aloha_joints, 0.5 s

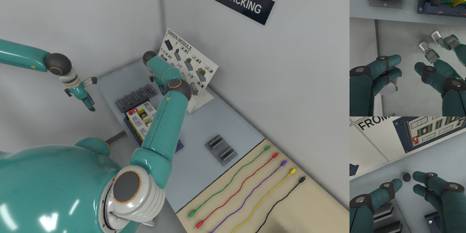R joints 94 33 -88 54 -94 80 18, 617 -166 63, 9 -20 -98, -91 -42 0, 16, tips 0 -17 145, 12 16 147, -12 16 146. L joints 126 60 -108 121 -68 65 -59, 368 122 187, 0 1 -100, -70 -71 0, 20, tips 0 19 146, 12 -18 147, -12 -18 146. Torso joints 477. Base. Camera 0 -336 770, 53 10 -84, 15 -99 -2
[2.204, 1.043, -1.880, 2.115, -1.191, 1.134, -1.028, 0.16, 0.000, 0.019, 0.146, 0.012, -0.018, 0.147, -0.012, -0.018, 0.146, 1.644, 0.569, -1.537, 0.948, -1.634, 1.400, 0.309, 0.13, 0.000, -0.017, 0.145, 0.012, 0.016, 0.147, -0.012, 0.016, 0.146, 0.477, 0.000, 0.000, 0.000]

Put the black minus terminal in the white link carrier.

[2.203, 1.043, -1.880, 2.115, -1.190, 1.134, -1.029, 0.16, 0.000, 0.019, 0.146, 0.012, -0.018, 0.147, -0.012, -0.018, 0.146, 1.639, 0.556, -1.541, 0.932, -1.639, 1.392, 0.304, 0.18, 0.000, -0.020, 0.145, 0.012, 0.020, 0.147, -0.012, 0.020, 0.146, 0.477, 0.000, 0.000, 0.000]
